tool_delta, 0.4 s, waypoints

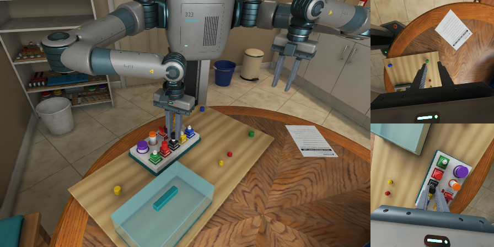R -25 524 607, 0 100 0, -91 0 43, 20. L 361 372 719, 0 100 0, 76 0 -65, 36. Camera 1382, 2 61 79, 100 -3 0

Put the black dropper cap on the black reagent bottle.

R500501508500500500490 L500500500
